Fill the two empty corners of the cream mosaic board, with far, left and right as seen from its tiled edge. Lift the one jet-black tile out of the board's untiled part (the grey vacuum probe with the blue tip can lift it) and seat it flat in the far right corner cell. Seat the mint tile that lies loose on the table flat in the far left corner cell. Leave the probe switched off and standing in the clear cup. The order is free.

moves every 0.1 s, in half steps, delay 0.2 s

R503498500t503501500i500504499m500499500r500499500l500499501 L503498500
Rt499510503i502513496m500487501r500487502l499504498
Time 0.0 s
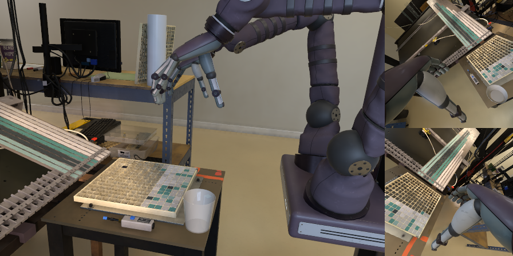C517 R499551527500600500402500520114t515476637i521609641m504609641r487610636l472611618e614479547 L501534419500600500598500479114t515524637i521391641m504391641r487390636l472389618e618482399

Rt496513503i502513496r498487502l498497502
Rt495531505i503513495m498490501r495486501l495488505
Rt498532503i502513494m499487499r496486500l495488506
Rt501531501i501512494m500487499r498487500l495488505
Rt503531497i501512493m502487498r501487499l496488504
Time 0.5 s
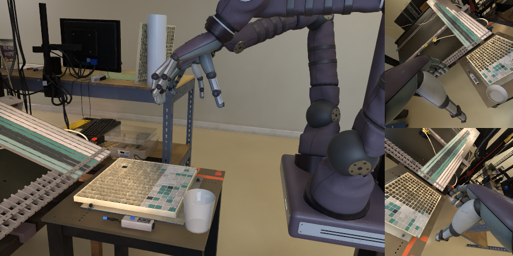C517 R499550527500600500402500520090t512505643i524628634m503594641r483592638l468599624e614479547 L501534419500600500598500479114t515524637i521391641m504391641r487390636l472389618e618482399

Rt504530494i501512492m501487497r502487498l497487503
Rt505529492i501511492m501488497r502488498l497487503
Rt506527488i501511491m500488496r502488497l498487502
Rt505525486i501511491m500488496r502488497l499487501
Rt505523484i501510490m500489495r502488496l499487501
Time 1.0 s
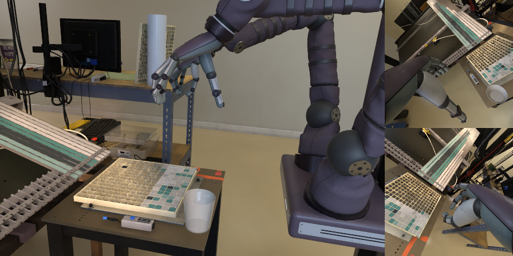C517 R499550527500600500402500520043t518552634i526647622m504572637r485571635l462580629e614479547 L501534419500600500598500479114t515524637i521391641m504391640r487390636l472389618e618482399

Rt504517485i501508491m500489495r501489496l501488500
Rt503512486m500489494r501489495l503488500
Rt502508487m500490494r501489495l504489499
Rt501506489m501490493r502490494l504489498
Rt502501497m501491493r502490494l504489498
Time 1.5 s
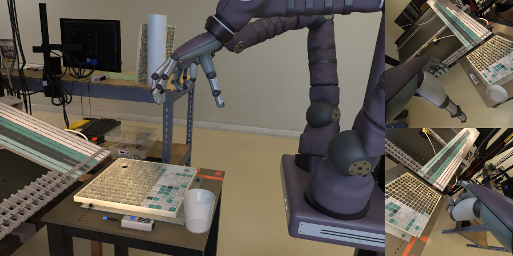C517 R499550527500600500402500520014t525578613i527659610m504555629r487554629l463561629e614479547 L501534419500600500598500479114t515524637i521391641m504391641r487390636l472389618e618482399

Rm500491493r501491493l504489497
Rt502497502m500492492r501491493l504489497
R503498500t502497502m500492492r501491493l504489496
Rt502496503m501493492r501492492l504490496
Rt502496503m500493492r501492492l504490495
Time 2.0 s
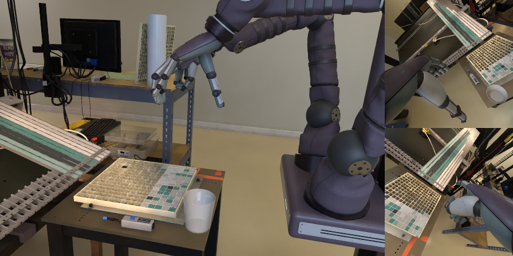C517 R499550527500600500402500520005t528579608i527659610m505539616r490537617l471542625e614479547 L501534419500600500598500479114t515524637i521391641m504391641r487390636l472389618e618482399

Rt502496504m500494492r501493492l504490495
Rt502496503m500494491r501493492l503492495
Rt501501499m500495491r501494491l502495496
Rt500505496m500495491r501494491l501497497
Rt498507493m500496491r501495491l501497497 Lr500503500
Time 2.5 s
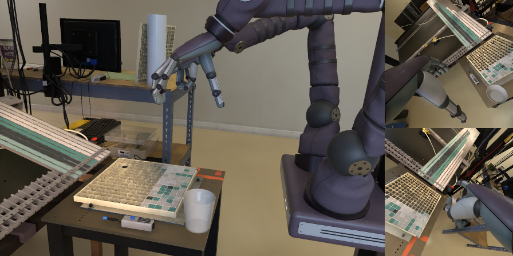C517 R499550527500600500402500520005t531574612i527659610m505529602r492525603l476527617e614479547 L501534419500600500598500479114t515524637i521391641m504391641r487390636l472389618e618482399

Rt497506493m500496491r501495491l501497497 Li501500500m501500500r500523498l499513506
Rt498504494m500497491r501496491l501498497 Li502500500m502500500r502563479l500550505
Rt498503495m500497491r500496491l501498497 Li502500500r503570450l504577477
Rt499502495m500498491r500497491l501498497 Lr503548443l506561444
Rt499502496m500498491r500497491l501498497 Li501500500r502516462l506525443
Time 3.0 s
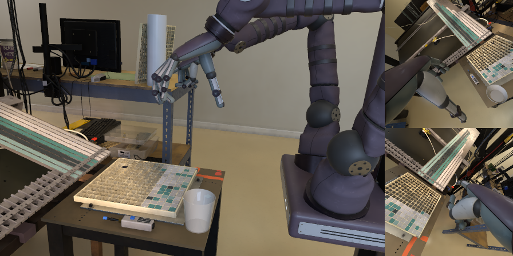C517 R499550527500600500402500520000t528582603i527659610m505524588r493518590l478523612e614479547 L501534419500600500598500479114t515525637i523391641m505391641r489439625l471425626e618482399

Rt499502497m500500493r500499492l501498497
Rt499501497m500501494r500500494l501498497 Lr500500493l501498490
R503500503m500502496r500501496l501498497 L500500500t500494502i500507500m500507500r500499495
R499508508498496504500m500502496r500502496l501499497 L497504500506500500500t500489502i500512500m500512500r500499496
R496522517499490508500t500500499m500502497r500502497l501499497 L493510501513500502500i500512500m500512500
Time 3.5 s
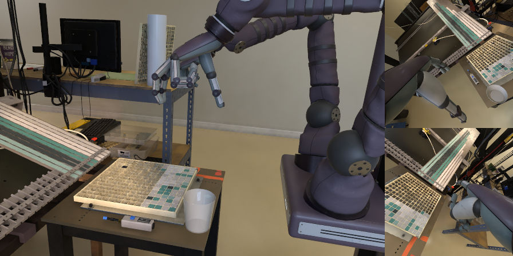C517 R499550527500600500402500520000t526585597i527659610m505523576r493515577l480520607e614479547 L501534419500600500598500479114t515523638i524393641m506392640r491468572l478468563e618482399

R494542529498480515500m500503497r500502497l500499497 L489518502525500504500t500487500i500512500m500512500
R490560540496472520500m500503497r500502497l500499497 L481526503535502506500t500487500i500512500m500512500
R490574552493464525500m500503497r500502497l500499497 L476534503543502507500t500487500i500512500m500512500
R487580554493462528500m500503497r500502497l501499496 L473536503548502506500t500488500i500512500m500512500
R490568549494468524500m500503497r500502497l501499496 L477532501542500505500t500488500i500512500m500512500
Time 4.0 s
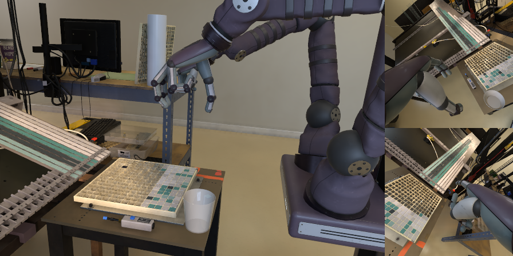C517 R497558532491600498401492508000t526585596i527659610m505527571r493519571l480518602e616480549 L499538420498599516598505479074t515502640i524414641m506413641r491468570l478468563e616482397

R496554535495474518500t500500499m500503497r500503497l501499496 L483524502534500505500t500498500i500501500m501500500
R500542524495480512500l500499496e486500496 L489516502525500504500t500493500i500503499m500503499r500500498l500500498
R500534521496484511500r499503498l500499496e482496486 L493514501520500504500t500501500i500504500m500505500r501500500l499500500
R496528522496486511500r499503497l500499496 L491514502518500503500t500499500i500505500m500505500r500500501
R493530525498486513500l501499496 L490516501518500503500t500499500i500503500m500504500r500500501l500500501
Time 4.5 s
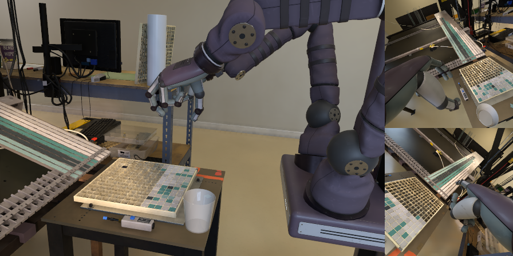C517 R495570538481598492403480491000t526585595i527659610m505531567r492523567l481516595e614480550 L495542422496593537597513480052t515491640i524424640m506423640r491468569l478468562e612483394

R491546538496478517500r500503497l501500496 L486524502530502503500t500497500
R489566547496470522500t500500499r500503498l501500497 L480534504539502505500t500498500m500501500
R487582557494462527500r500503498l500500497 L474542504548502506500t500491499i499506499m500505499r500500498l500500498
R486592560491458529500r500503498l500500496e374530491 L471546507551500506500t500499500i500501500m500500501r499500500l500500499
R486594563492458531500t500499499 L470546505551498506500t500494499i500503499m500503499r500500499
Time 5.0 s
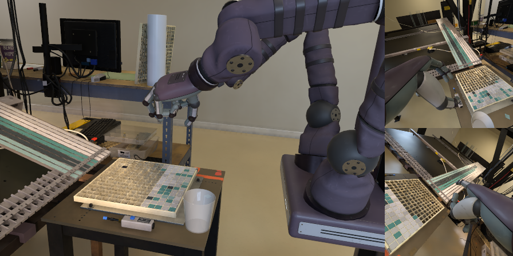C517 R492579545471595486408468476000t526585594i527659610m505531567r492528562l482516589e605481548 L492547423494583555597518482045t515488640i523428640m506428640r491468570l478468562e606483391

R486594563490458531500l500500496 L471546507548494506500t500503501i501497501m500498501r500500501l500500501
R486590560491458529500l500500496 L474546507538486504500t500503500
R488584559490460528500t500500499 L478548509526476499500
R491570548493468522500t500500499l500501497 L485552510512466492500m500499500
R495552534495476518500l500501497 L491556514501458486500
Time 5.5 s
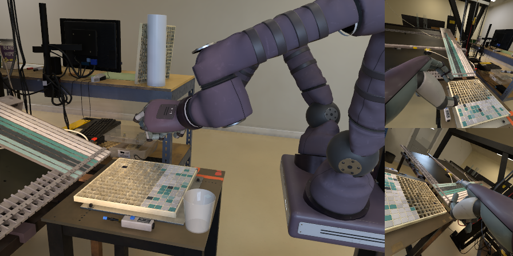C517 R487596556459587472426451455000t526584593i527659610m505531567r492530561l482516582e579492551 L486556426489565576597524493046t515489639i524427641m506428641r491468570l478468562e592483393

R497530518496486511500l500501497 L495558515493454483500
Rt500500499l500501496 L496558517490452480500
Rl500501496 L496558517488450481500
R501500501t500499499l500501496 L495558515488450481500
Rt500499499l500501497 L493558517487450479500
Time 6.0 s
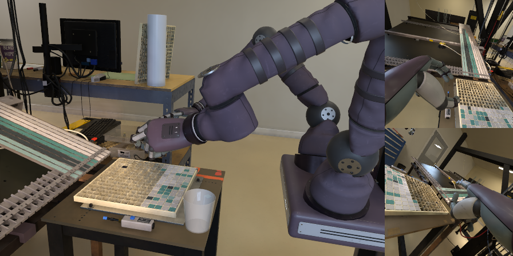C517 R486603560456583466435444449000t527584592i527659610m505531567r492530561l482517577e570501556 L483567428475568569597513522047t515489639i524427641m506427641r491468570l478468562e595483392

Rl500501497 L493560517487450479500
Rt500501502l500501497 L492560518487450479500
Rt500501503l500501497 L493558517487450479500
Rl499501497 L492558518487450479500
Rl499501497 L492558518487450479500
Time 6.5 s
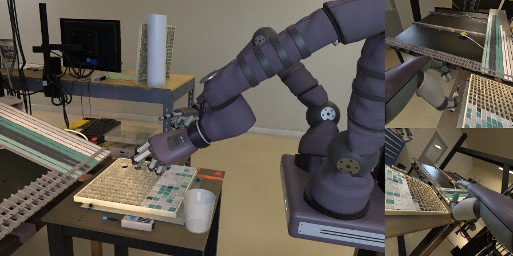C517 R486603560456583466435444449000t527583592i527659610m505531567r492530561l482519572e570501556 L481578430466576555587504548047t515489639i524427641m506427641r491468570l478468562e592482394

Rt500500501l499501497 L492560518487450479500
Rl500502497 L490560519487452479500
Rl500502497 L490560519487452479500
Rl500502497 L490558519487450479500e414510587
Rt500500499l499502497 L490558519487450479500
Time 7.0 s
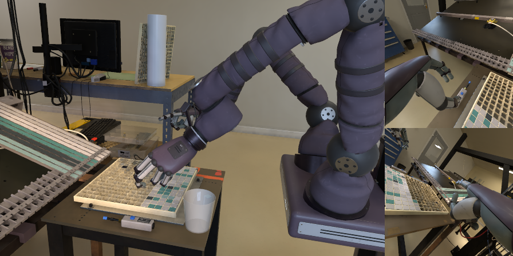C517 R486603560456583466435444449000t527584595i527659610m505531567r492530561l481522566e570501556 L478591433462586535565498576047t515489639i524427641m506427641r491468570l478468562e577482407

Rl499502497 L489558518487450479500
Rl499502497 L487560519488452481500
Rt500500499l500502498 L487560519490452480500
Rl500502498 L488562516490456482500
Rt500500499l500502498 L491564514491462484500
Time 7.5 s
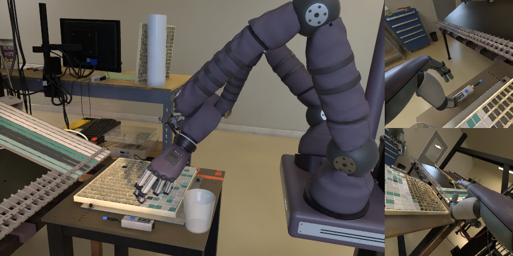C517 R486603560456583466435444449000t527583593i527659610m505531567r492530561l480525562e570501556 L476603436465593515536498593047t515489639i524427641m506427641r491468570l478468562e561486423

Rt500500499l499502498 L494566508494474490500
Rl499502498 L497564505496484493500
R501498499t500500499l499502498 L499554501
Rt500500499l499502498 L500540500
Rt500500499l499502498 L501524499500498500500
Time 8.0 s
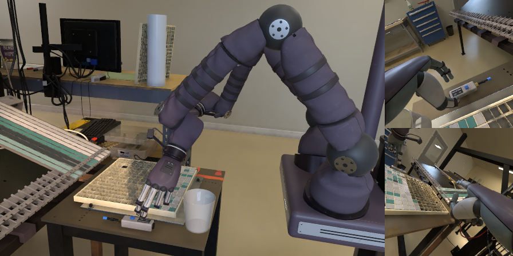C517 R486603560456583466435444449000t527583592i527659610m505531567r492530561l479528558e570501556 L474616437471595505519500598047t515489639i524427641m506427641r491468570l478468562e549494434

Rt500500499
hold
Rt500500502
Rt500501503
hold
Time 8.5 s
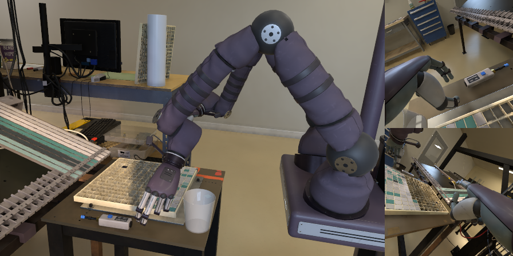C517 R486603560456583466435444449000t527583592i527659610m505531567r492530561l478530556e570501556 L474619437471595505518500598047t515489639i524427641m506427641r491468570l478468562e547496435

hold
Rt500500501
hold
R500498497
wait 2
L492494499
Rt500500499 L474490501
L446488502500498500500
L423492504
Rt500500499 L420504504500498500500e459538514
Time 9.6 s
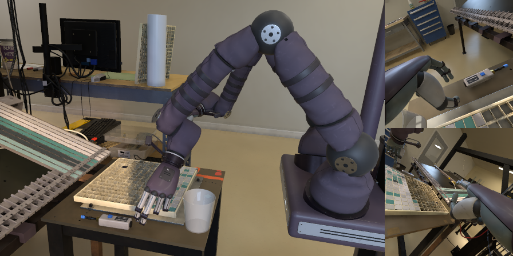C517 R486603560456583466435444449000t527584594i527659610m505531567r492530561l478530556e570501556 L472618437471595505518500598047t515489639i524427641m506427641r491468570l478468562e546496435

L436518503
L462532502
Rt500500499 L482538500
L493536498501498501500
L499528499
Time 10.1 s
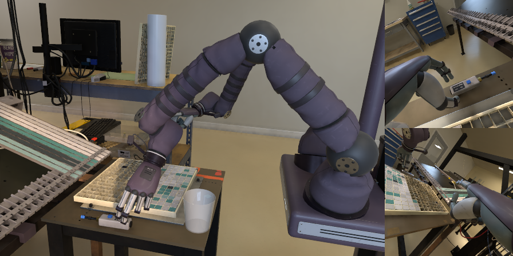C517 R486603560456583466435444449000t527584593i527659610m505531567r492530561l478530556e570501556 L460621438471596505517500599047t515489639i524427641m506427641r491468570l478468562e539503438

Rt500500499
L501508499
hold
Rt500499499
Rt500499500
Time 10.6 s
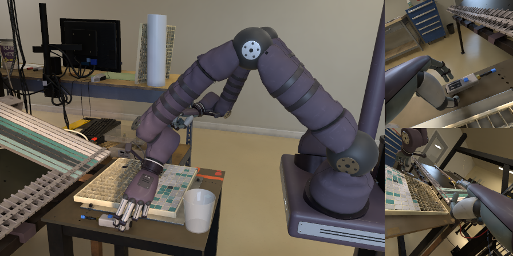C517 R486603560456583466435444449000t527584592i527659610m505531567r492530561l478530556e570501556 L459625438471596505516500599047t515489639i524427641m506427641r491468570l478468562e537505439

Rt500500502
hold
Rt500501502
L500500500t500494500i500506500m500506500
L500502500500502500500t500488500i500512500m500512500
L499504499t500488500i500513500m500512500
Lt500490500i500506500m500506500
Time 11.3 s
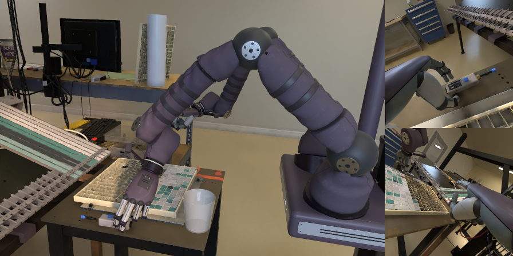C517 R486603560456583466435444449000t527584594i527659610m505531567r492530561l478530556e570501556 L459625438471595505516500599041t515486639i524431641m506431641r491468570l478468562e537505439

L501500499t500503500
L501492499t500496499i499504498m500503498r500500499l500500499
L501480499t501489497i498507497m500506497r500500496l500500497
L501462499t501482496i498509497m500508497
L501448499r500500496l500499497
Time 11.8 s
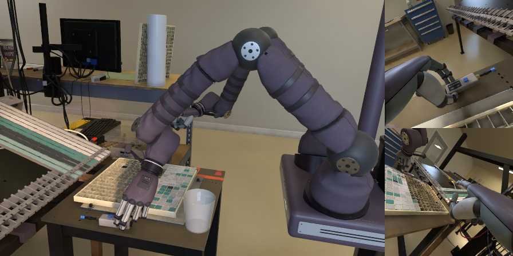C517 R486603560456583466435444449000t527584594i527659610m505531567r492530561l478530556e570501556 L459625438471596505517500599024t515479639i524440640m506440640r491468569l478468561e537505439

L501448499t501483496i499510497m500508497r500499496l500499497
Rt500500499 L503456500l500499497
L503470500r500499497l500499497
Lt502483496r500499497l500499497
L501490499
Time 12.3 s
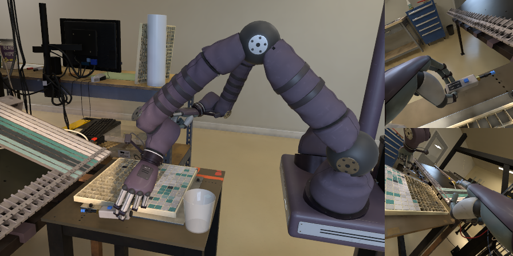C517 R486603560456583466435444449000t527584593i527659610m505531567r492530561l478530556e570501556 L459617438471596505517500599023t515478639i524440640m507440640r491467563l478467556e541501436

Rt500500499 Lr500499497l500499497
hold
hold
Rt500500499 L498490510494506502500r500498499l499499499
L493480522488512505500
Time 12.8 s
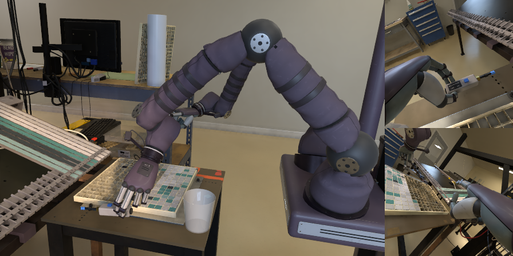C517 R486603560456583466435444449000t527584592i527659610m505531567r492530561l478530556e570501556 L459616438471596505517500599023t515478639i524440640m507440640r491465559l478466552e541501435

L486466539480522507500
L480454553474530510500
Rt499500502 L476446561467536511500e522496561
Rt499500503 L475442565465540512500e524496564
L475442565464540513500
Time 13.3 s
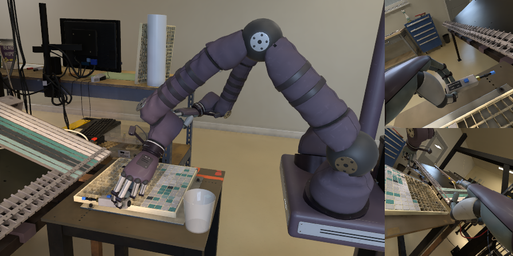C517 R486603560456583466435444449000t527584592i527659610m505531567r492530561l478530556e570501556 L456610444467594498530513594023t515478639i524440640m507440640r491464558l477465552e543500442

L475442565464540513500
L475442565464540513500
L476442567464540513500
L476442567464540513500
L478444565464540513500
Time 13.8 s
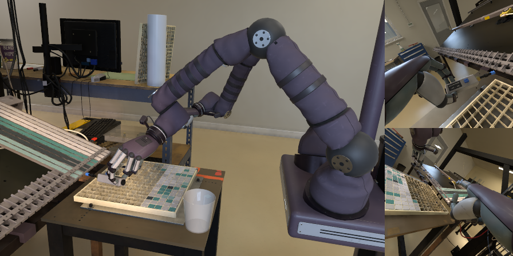C517 R486603560456583466435444449000t526584594i527659610m505531567r492530561l478530556e570501556 L451599456458589486552537577023t515478639i524440640m507440640r491464558l477465552e548499452

L479448564465540512500
Rt500500499 L482454564465540512500
L485462561465540512500
L488466562465540515500
Rt500500499 L488468559465540515500
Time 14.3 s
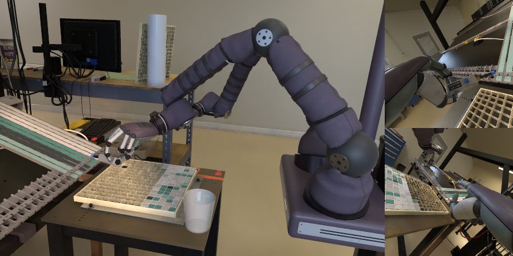C517 R486603560456583466435444449000t526583594i527659610m505531567r492530561l478530556e570501556 L446590469446581478565557550023t515478639i524441640m507440640r491464558l477465552e552499460

L489470560465540515500
Rt500500499 L489472560465540512500
Rt500500499 L491472559465540512500
L489472557465540512500
Rt500500498 L489470557464540513500
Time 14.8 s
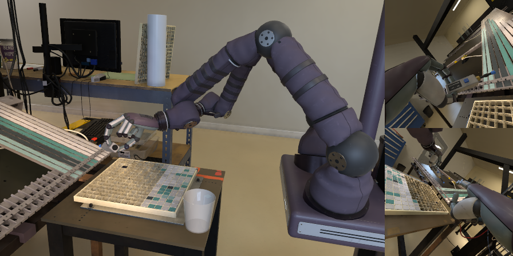C517 R486603560456583466435444449000t526583593i527659610m505531567r492530561l478530556e570501556 L443584480434571476569570517023t515478639i524441640m507440640r491464558l477465552e556500467

Rt500500499 L489472557464540513500t503482496m499508498
Rt500501502 L491474556464540513500
L494482548465540512500e513510526
L497488542467540514500
Rt500500501 L500494540467542514500
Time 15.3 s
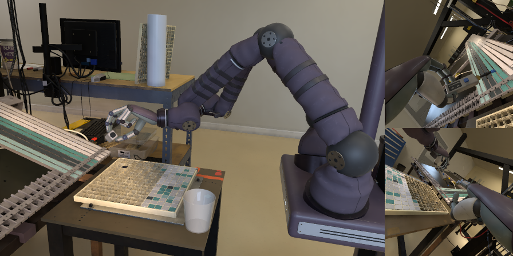C517 R486603560456583466435444449000t526584593i527659610m505531567r492530561l478530556e570501556 L440579491424561479564575485023t516478639i524441640m506441641r491464558l477465552e559501471

L502498536465540512500
L502500536465540512500
L504500534465540512500
L502500533465542512500
L502500533465542512500
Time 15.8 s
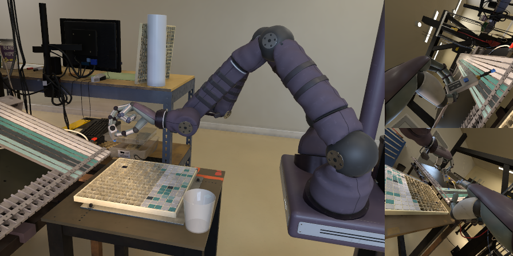C517 R486603560456583466435444449000t526584594i527659610m505531567r492530561l478530556e570501556 L439577499415550487550573453023t516478639i524440640m506441641r491464558l477465552e560502474

L502502530465542512500
Rt500500499 L502500530465540512500
L502502530465540512500
L504504531465540512500
Rt500500499 L505508530465540512500
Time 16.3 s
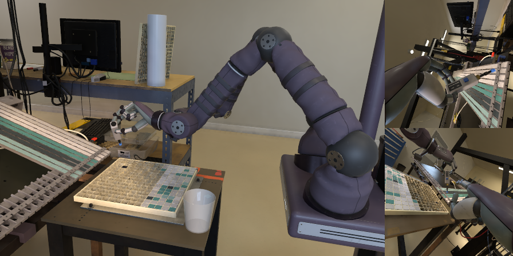C517 R486603560456583466435444449000t526584594i527659610m505531567r492530561l478530556e570501556 L439577507409541502526560424023t516478639i524440640m506441641r491464558l477465552e558503474

L507512529465542512500
Rt500500499 L508514530465542512500
R502498496t500500499 L508516530465542512500
R495502491500498500500 L508516530465540512500
R484508485t500500499 L508516527465540512500
